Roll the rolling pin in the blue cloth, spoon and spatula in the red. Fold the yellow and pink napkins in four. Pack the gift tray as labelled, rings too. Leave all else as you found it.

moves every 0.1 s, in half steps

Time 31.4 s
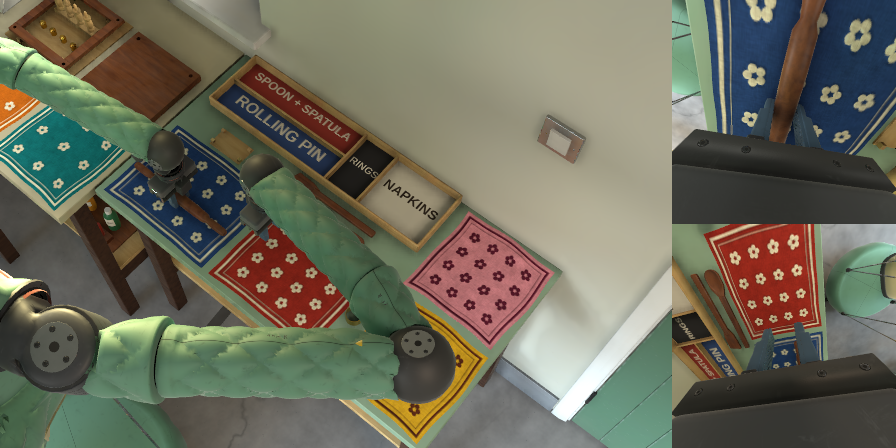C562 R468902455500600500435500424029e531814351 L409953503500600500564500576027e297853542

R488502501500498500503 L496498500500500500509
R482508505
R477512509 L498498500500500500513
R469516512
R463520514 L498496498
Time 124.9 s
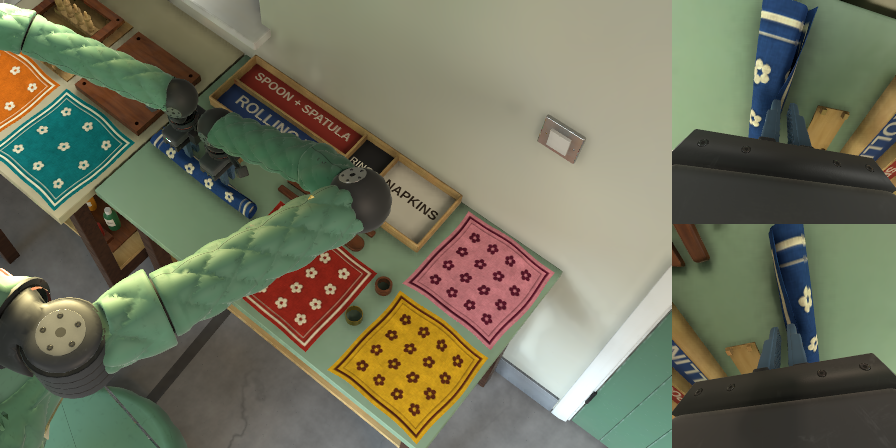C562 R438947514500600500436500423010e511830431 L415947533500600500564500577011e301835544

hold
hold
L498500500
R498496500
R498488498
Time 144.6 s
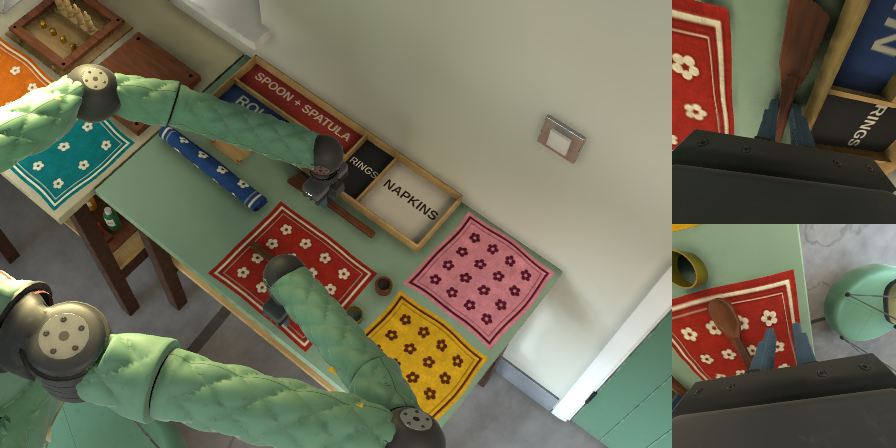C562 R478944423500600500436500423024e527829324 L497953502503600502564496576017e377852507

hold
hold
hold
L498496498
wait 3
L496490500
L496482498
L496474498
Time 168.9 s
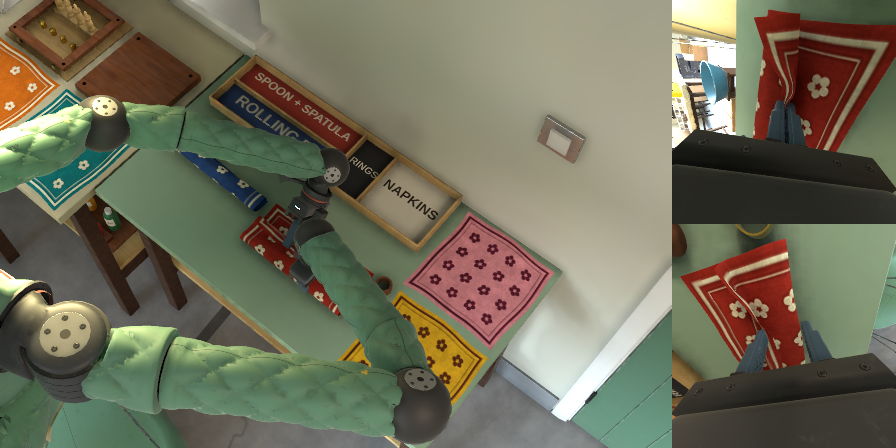C562 R490946447495600504436500423048e530831340 L474950470455571446546571554002e379867498

R496514498
R498512498
R498512498e503498520
R498514498500500500497e503500520
R498512500
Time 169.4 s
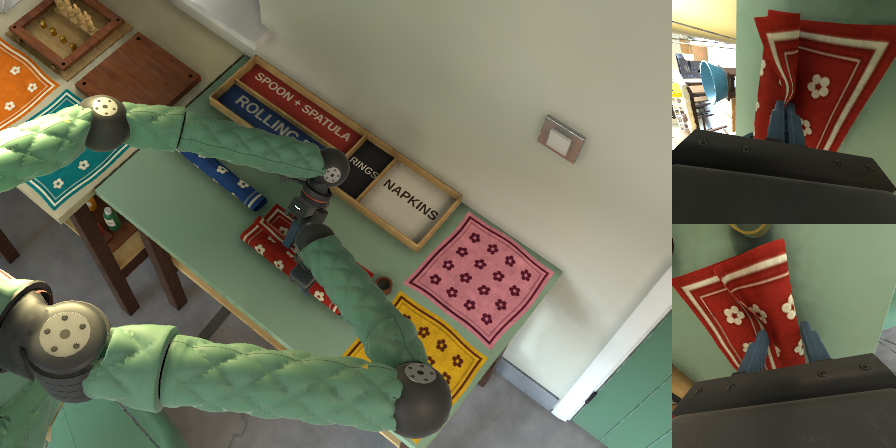C562 R490951447495600504436500423045e531831342 L474950470455571446546571554002e379866498

R496512500 L496498498
R496508500
R498504498
R498502498
hold
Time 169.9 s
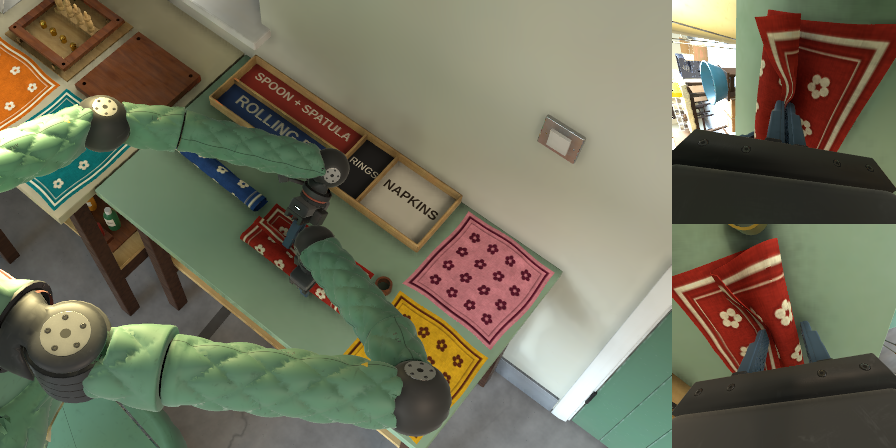C562 R489953447495600504436500423045e531832344 L474950470455571446546571554002e379867498

hold
R498498500500500500494
hold
hold
hold
R498498498500500500492
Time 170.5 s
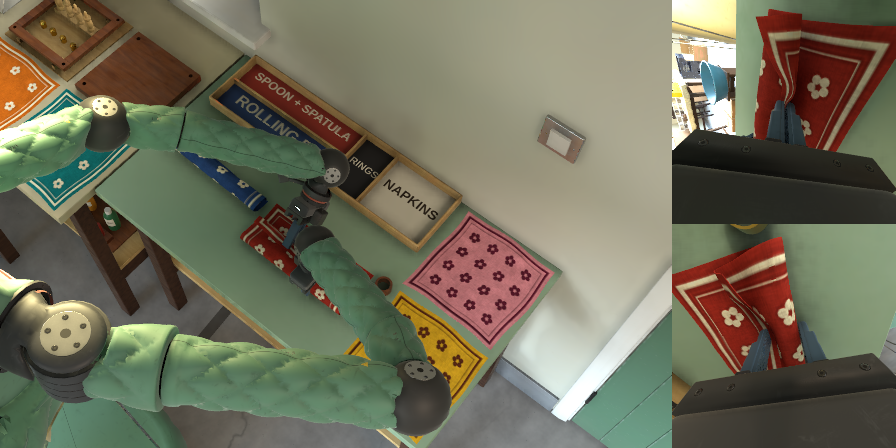C562 R490953447495600505436500423032e531832344 L474950470455571446546571554002e379867498

R500498500
R500498500500500500492
R500498500
R500500500
R500498500500500500492
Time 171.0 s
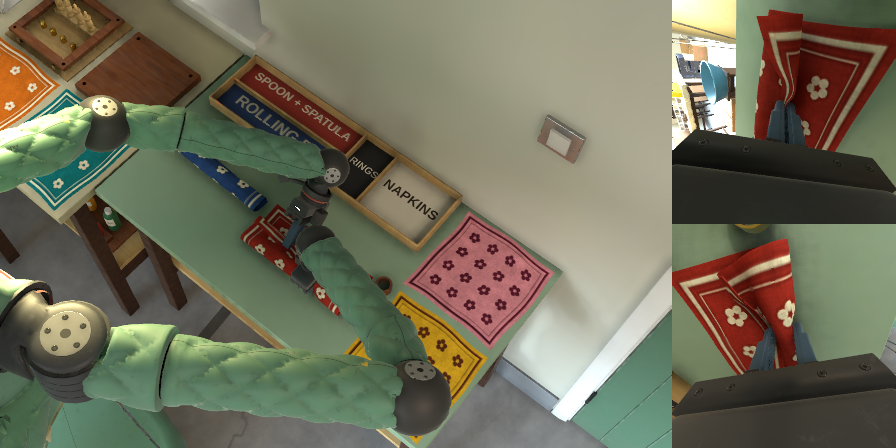C562 R490953447495600505436500423022e531832344 L474950470455571446546571554002e379867498

R500498500
hold
hold
R498500500498500500490
R498500500498500500490
R498500498500500500490
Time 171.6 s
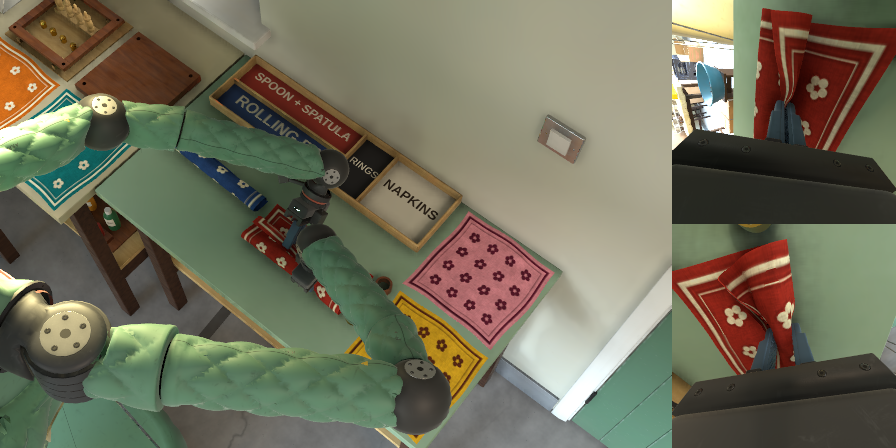C562 R490953447494600504436499423022e531832344 L474950470455572447546570555002e379866499

hold
hold
hold
L498496500500500500510
L498498502500500500514
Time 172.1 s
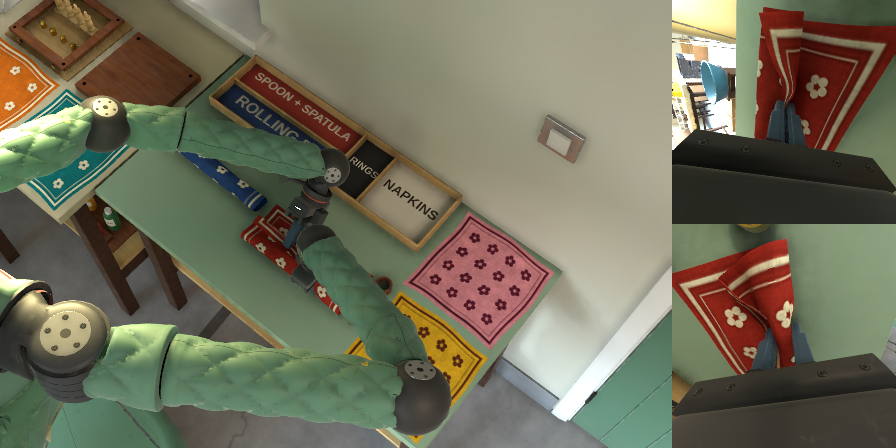C562 R490953448494600505436500423021e531832344 L475950470455571446545571554002e379867498

L498500502
L500498504502500498515
L504494504502500496500
L506488508504498494500
L505482510506498492500
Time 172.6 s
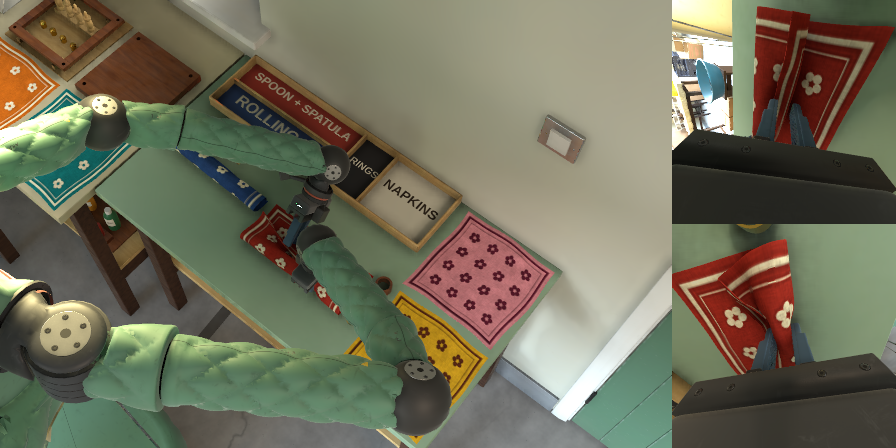C562 R490953447494600505436500423021e531832344 L476949472457573447547568556019e379866499

R498498500 L507478510507498490505
L508476508507498490500
L504478506509498490507
L500478500513498487500
L496478496515498483506
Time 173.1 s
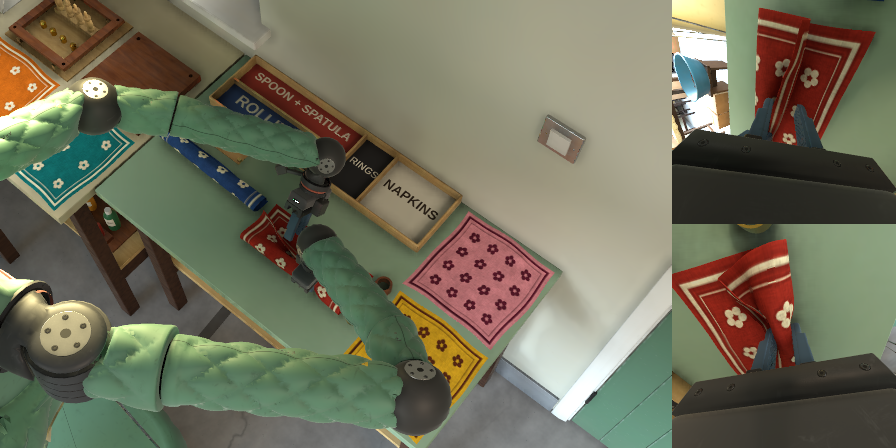C562 R490953448494600505436500423021e531832344 L478944474466582454553557563037e376860505

L494476492519498481500e487468525
L495478490519498481507e487462523
L495478486519500479500e487468521
L493480486521500479506
L491484483519498479500
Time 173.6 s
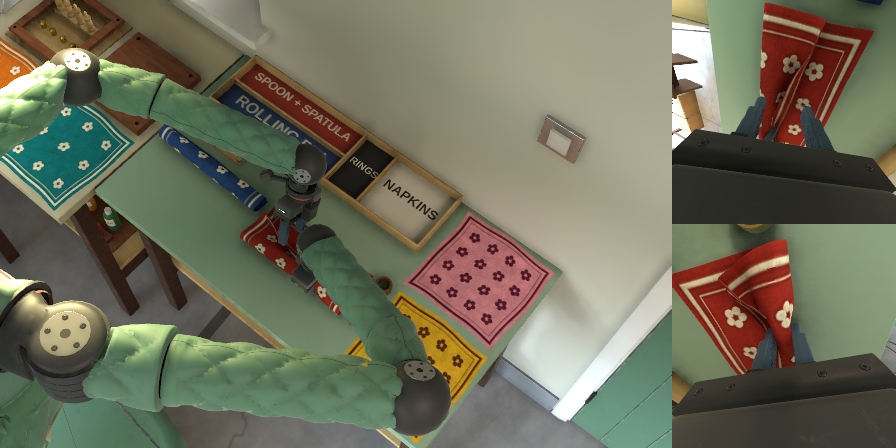C562 R490953448494600505436500423021e531832344 L477939470484594471561533572050e368849515

L491490485519498481506
L489496483519500483500
L487500481517500485505
L485506479517500485500
L487506481517500485505e506482498
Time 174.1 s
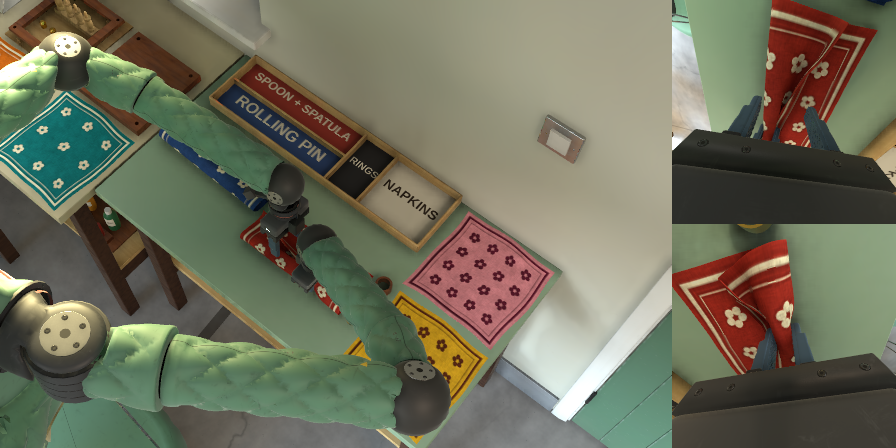C562 R490953448494600505436500423021e531832344 L474940466499599488564510576066e365842519

L489504485515500487500
L491504487513500489500
L494502494508500494500
L496498498
hold
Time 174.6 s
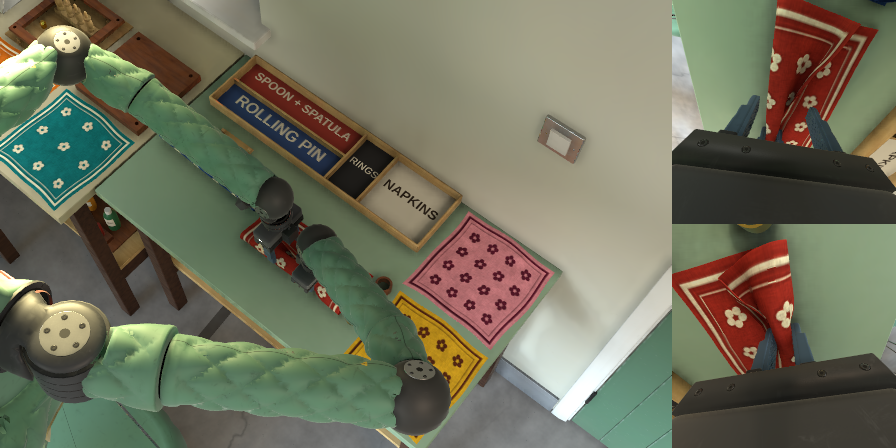C562 R490953448494600505436500423021e531832344 L473941464505600496564500577066e365838519

hold
L496498498500500498495
L496500496500500498490
L496504494
L496506492500500500490
